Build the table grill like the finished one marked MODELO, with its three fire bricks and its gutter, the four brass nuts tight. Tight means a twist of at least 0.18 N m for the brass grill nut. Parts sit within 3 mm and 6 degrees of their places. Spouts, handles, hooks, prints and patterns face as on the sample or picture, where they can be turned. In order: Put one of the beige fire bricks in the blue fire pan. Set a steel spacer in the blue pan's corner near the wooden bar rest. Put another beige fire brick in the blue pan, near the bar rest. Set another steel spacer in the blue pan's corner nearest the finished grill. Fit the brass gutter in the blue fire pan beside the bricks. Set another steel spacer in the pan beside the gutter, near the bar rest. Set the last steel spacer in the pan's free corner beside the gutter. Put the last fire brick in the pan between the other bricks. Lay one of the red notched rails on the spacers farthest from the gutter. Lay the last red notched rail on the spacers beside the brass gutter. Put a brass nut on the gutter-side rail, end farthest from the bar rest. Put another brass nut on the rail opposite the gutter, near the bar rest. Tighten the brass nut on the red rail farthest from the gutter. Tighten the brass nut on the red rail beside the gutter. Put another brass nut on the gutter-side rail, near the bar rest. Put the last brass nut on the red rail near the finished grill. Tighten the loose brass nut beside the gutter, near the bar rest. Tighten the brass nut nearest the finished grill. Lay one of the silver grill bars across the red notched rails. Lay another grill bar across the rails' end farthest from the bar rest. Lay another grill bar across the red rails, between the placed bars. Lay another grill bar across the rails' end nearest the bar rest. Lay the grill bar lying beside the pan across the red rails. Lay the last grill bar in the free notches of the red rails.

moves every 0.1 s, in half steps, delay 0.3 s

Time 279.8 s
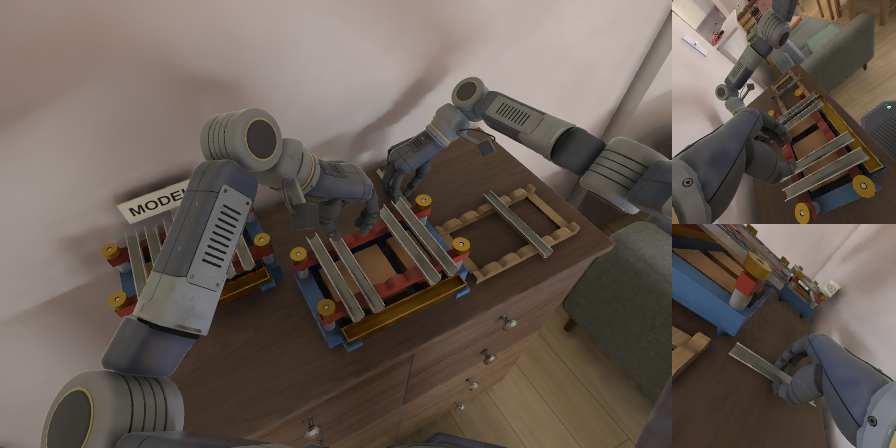C552 R526667401478597490412475459016t515531624i524562626m506562625r490541561l478539556e605618360 L500624344500600500410500456026t515474624i524433625m507433626r490460566l479461559e447600269

R501476496t500503499i499497499m500497499r500500499
R502486498t499497502i500499501m500499501r500499505l500499504
R500494498t499498502i501498501m500498502
Ri501498501m500498501
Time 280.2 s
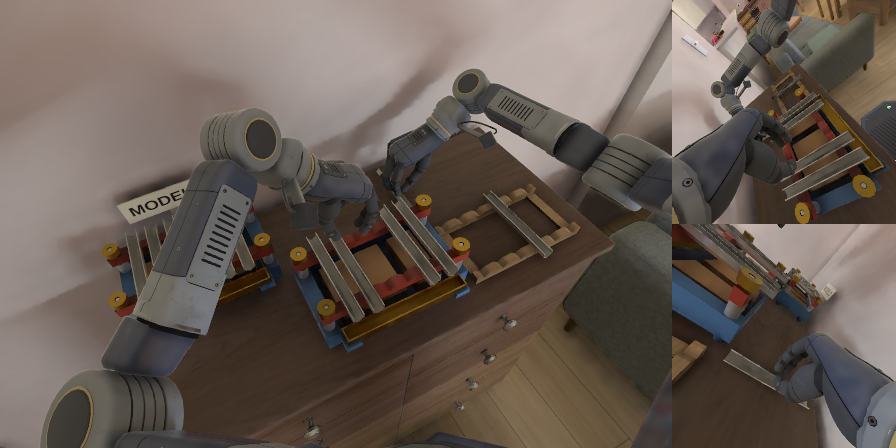C552 R526662401478597490412475459005t516538622i523556625m506560624r490541561l479540555e606617361 L500624344500600500410500456026t515474624i524433625m507433626r490460566l479461559e446600269

Rt499503501i500495500m500496501
Rt500504500m500495500
Rt500505500m500495500
Rt500502499m500499499
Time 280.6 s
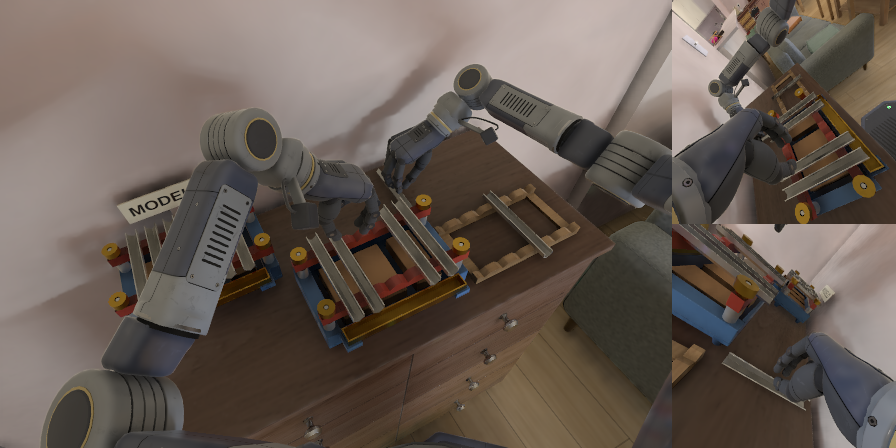C552 R526661401478597490412475459004t515536624i524554626m506557625r490540566l479539559e607616361 L500624344500600500410500456026t515474624i524433625m507433626r490460566l479461559e446600269

Rt500506498i499497499m500498499r500500499
R502500498496500507500t500503499i500499499m500500499
R506504499492500517500t500498500i500504500m500504500
R508508500491498523500t500493500i501511501m500507500r500500501
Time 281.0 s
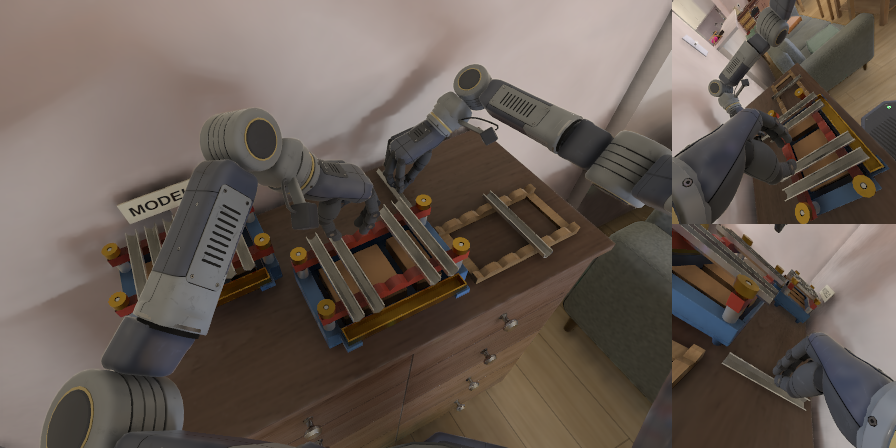C552 R526661401478597490412475459000t515540624i524551626m506552625r490540566l479539559e607616361 L500624344500600500410500456026t515474624i524433625m507433626r490460566l479461559e446600269

R508508502491498523500t500493501i501509501m500507501
R500510498493500513500i500505500
R493514494
R490514492
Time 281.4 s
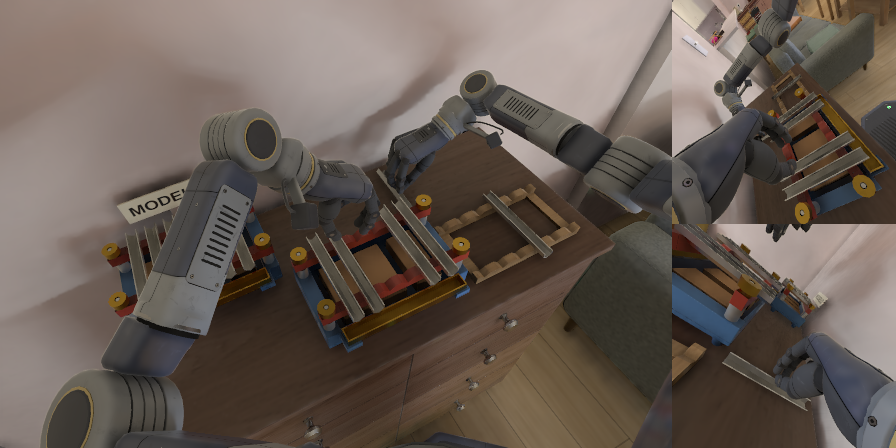C552 R527662402467593485416464460001t515539624i524554625m506556625r490540565l479539559e606618360 L500624344500600500410500456026t515474624i524433625m507433626r490460566l479461559e446600269

R491512492500500500500
R493508494
R495504495
R497504495t500499500
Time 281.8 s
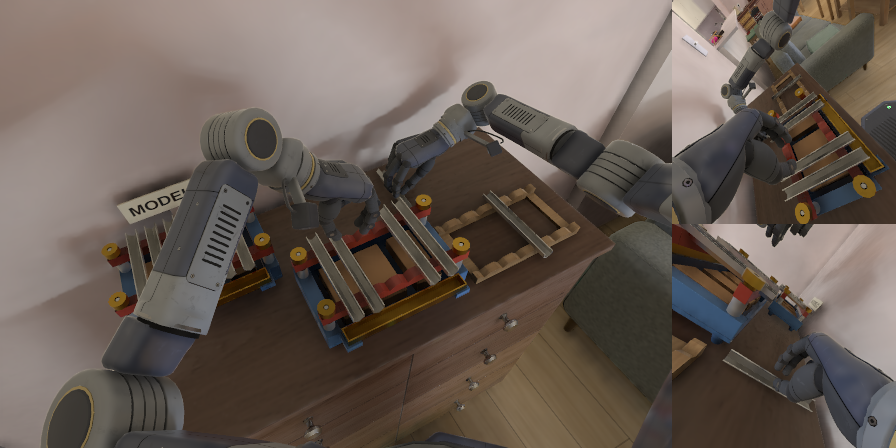C552 R525665401462591482418458461010t515534625i524559625m506560625r490540566l479539559e604619359 L500624344500600500410500456026t515474624i524433625m507433626r490460566l479461559e446600269

hold
hold
hold
R503500497t500499500i500495500m500495500
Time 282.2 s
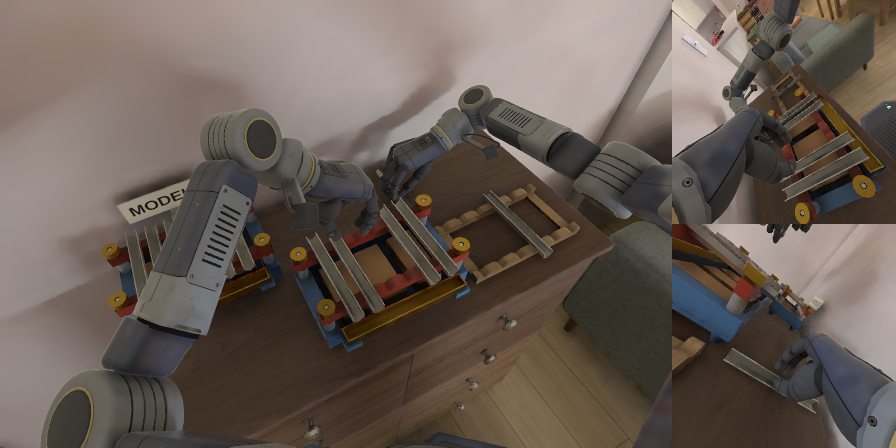C552 R524666401462591482418458462010t515535625i524559625m506560625r490540566l479539559e603620359 L500624343500600500410500456026t515474624i524433625m507433626r490460566l479461559e446600269

hold
R502500498t500499500i500494500m500495500
Ri500494500m500495500
Rt501500500i500499499m500499499
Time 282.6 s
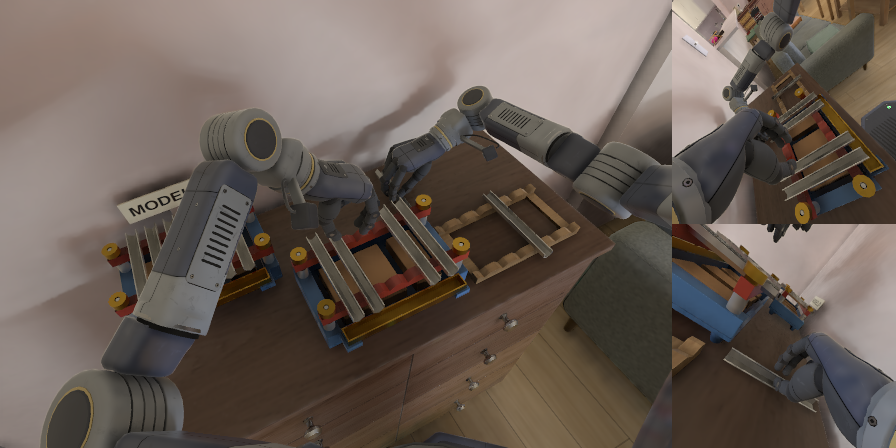C552 R524666400462591482418458462008t515536624i524559626m506559626r490540566l479539559e603620359 L500624344500600500410500456026t515474624i524433625m507433626r490460566l479461559e446600269

Rt501504499i499498498m500498498r500500498l500500499
Rt501510497i498497497m500497497r500500497l501500497
Rt501512496i499496498m500496498
Rr500500497
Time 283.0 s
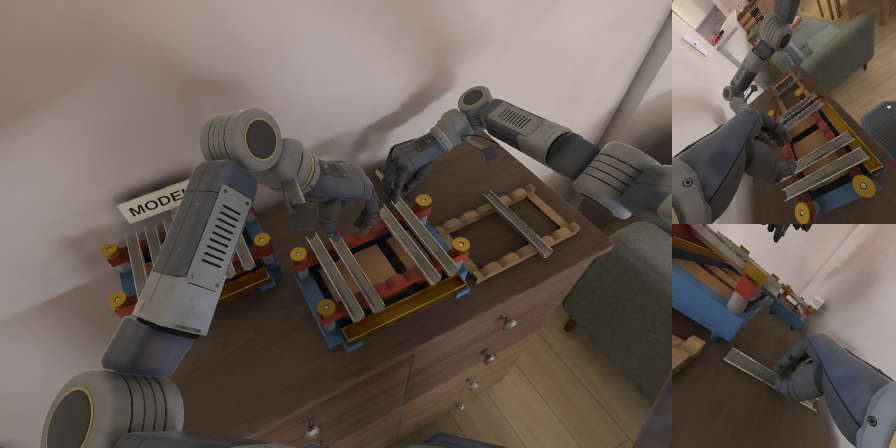C552 R524666401462591482418458462002t515536624i524553626m506553626r490540566l479539559e603620359 L500624343500600500410500456026t515474624i524433625m507433626r490460566l479461559e446600269

Rt500509497m500496498r500500497l501500498
Rm500495498l500500498
Rr500500497l500500498
R501496496r500500497l500500498
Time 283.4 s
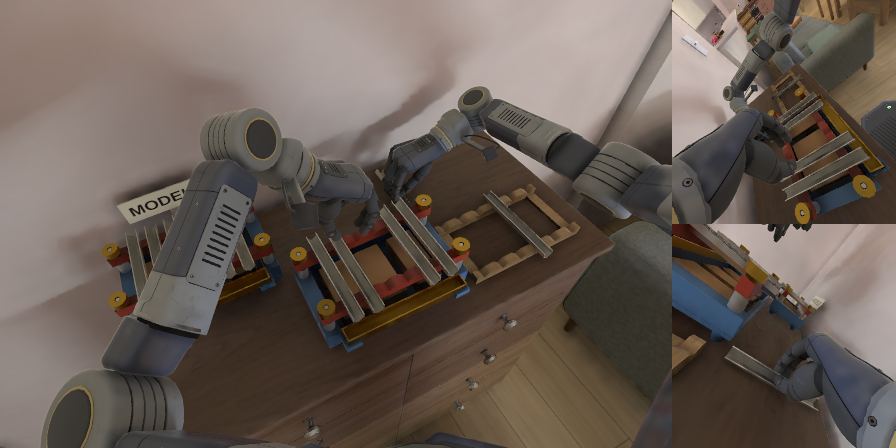C552 R524667401462591482418458462000t515539623i524553625m506553624r490540563l479539557e603620359 L500624344500600500410500456026t515474624i524433625m507433626r490460566l479461559e446600269

hold
Rr500501497l500501498
hold
hold
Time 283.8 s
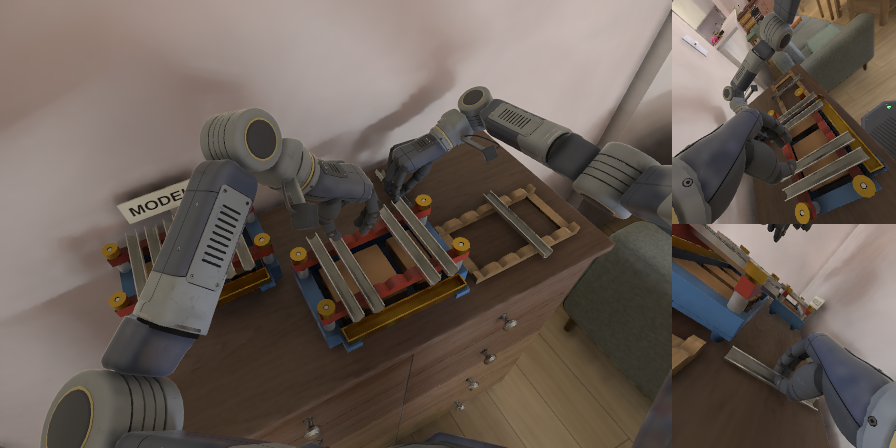C552 R524666401462591482418458462000t515539623i524552625m507553624r490540560l479539554e603620359 L500624344500600500410500456026t515474624i524433625m507433626r490460566l479461559e446600269

R497496493507500487500t501510497i499495499m499494497r499501499l500501499
R491496492514500474500
R490498492517500469500t501511496r499501499l500501499
R491498492517500467500t500512496r500502499l500501499e499476516
R491500492517500467500e494472517
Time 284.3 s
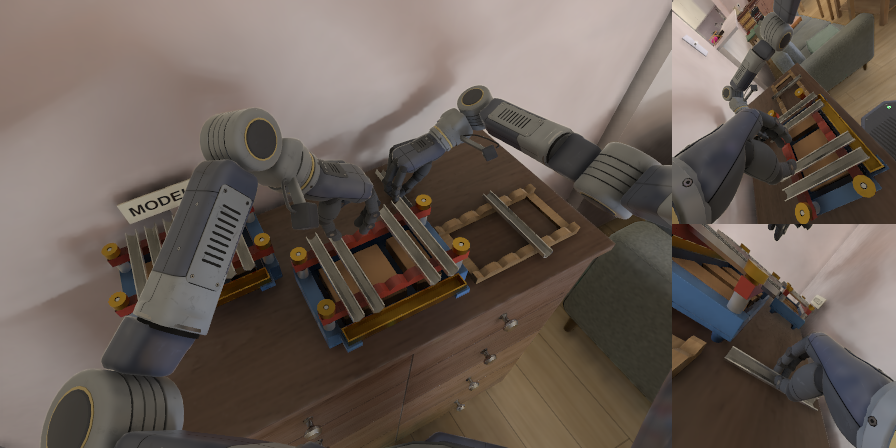C552 R524666400466592484416462461000t515539623i524552625m507552624r490541557l479540552e603620359 L500624344500600500410500456026t515474624i524433625m507433626r490460566l479461559e446600269

R491504494517500469500
R493504494516500475500
R495506495510500482500
R499504496504500491500
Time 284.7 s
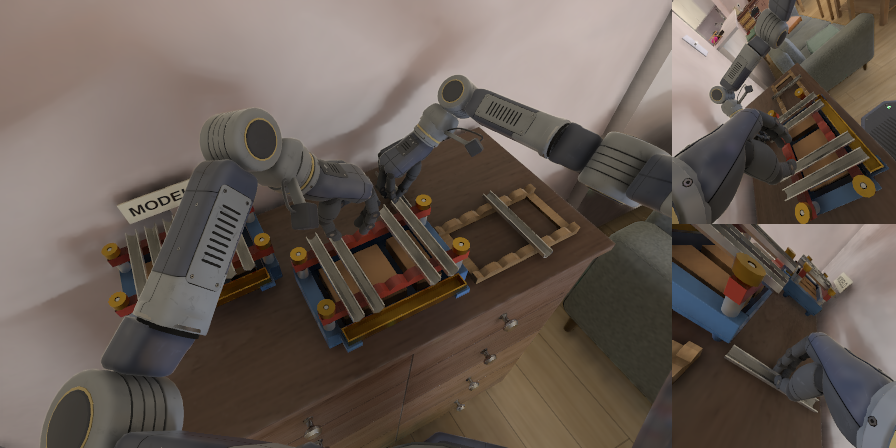C552 R523667400490599496410489458000t515539623i524552625m506552624r490543556l478542551e604616361 L500624344500600500410500456026t515474624i524433625m507433626r490460566l479461559e446600269

hold
R500496498
R500488498
R501476496
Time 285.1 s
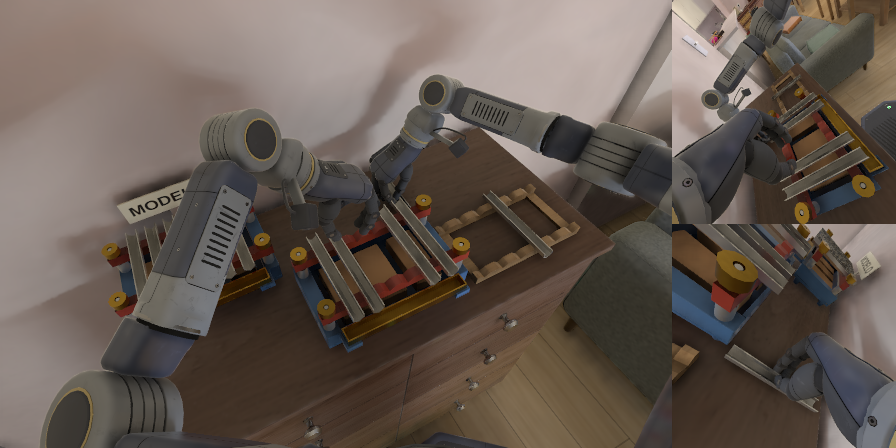C552 R522667399504600504410505458000t515539623i524552625m506552624r490543556l478542551e601612363 L500624343500600500410500456026t515474624i524433625m507433626r490460566l479461559e446600269

R503470497
R501476496
R500484498
hold
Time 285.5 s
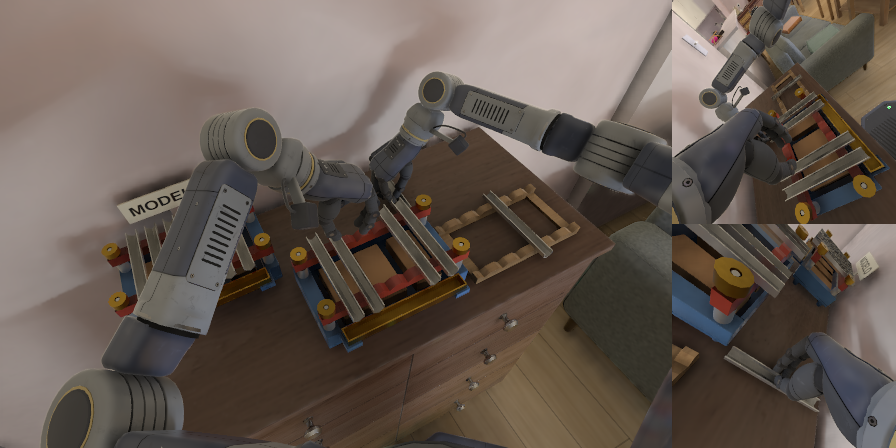C552 R522665399505600504410506457000t515539624i524552625m506552624r490543556l478542551e602612364 L500624344500600500410500456026t515474624i524433625m507433626r490460566l479461559e446600269

hold
hold
hold
hold
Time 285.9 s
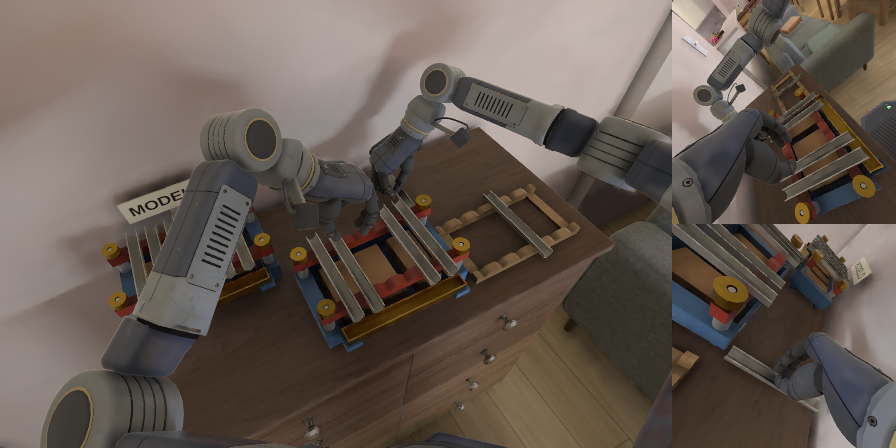C552 R522662399504600504410506457000t515539624i524552625m506552624r490543556l478542551e602611364 L500624343500600500410500456026t515474624i524433625m507433626r490460566l479461559e446600269

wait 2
R502500498
hold
Rm499493497
hold
R501492496 L499498496
R501464496 L492492490500492500500
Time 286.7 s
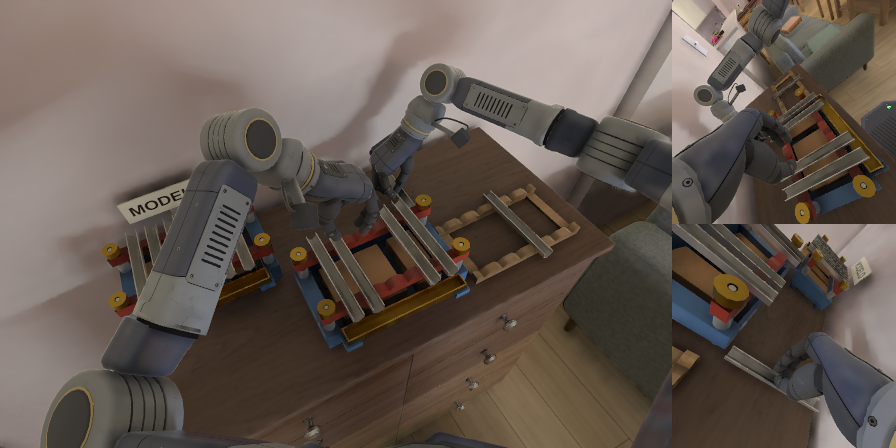C552 R522662399504600504410505457000t515539624i524552625m506552624r490543556l478542551e602611364 L500624344500600500410500456026t515474624i524433625m507433626r490460566l479461559e446600269

R500434498e503470515 L483484482500486500500
R500416498e502460519 L478480477500482500500
R501410496498498500500e499460516 L477480475500482500500
R499410487498498502500e499464514 L476480476500482500500
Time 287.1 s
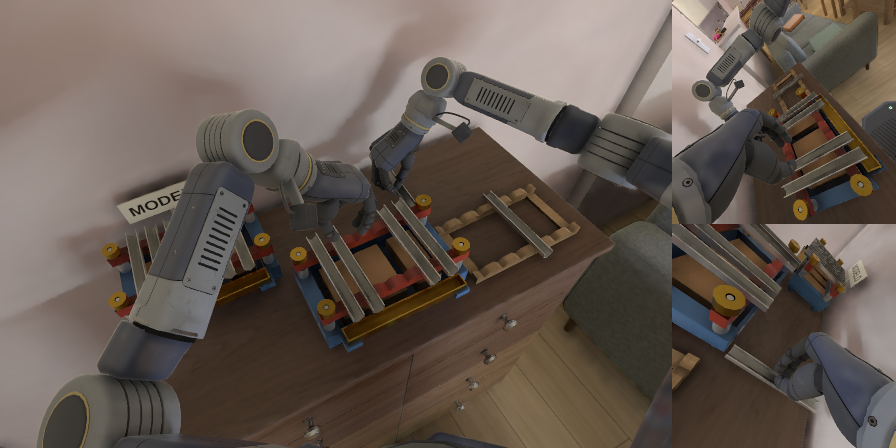C552 R522657399504600504410505457000t515539624i524552625m505552625r490543556l478542551e602610365 L498623343500600500412500452026t515474624i524433625m507433626r490460566l479461559e446600268

R497418475e502472511 L476480476500482500500
R495436450498500502500e507486506 L476478476500480500500
R491458428e513500499 L476478476500480502500
R490480416498500502500e511514494 L476480476500482502500
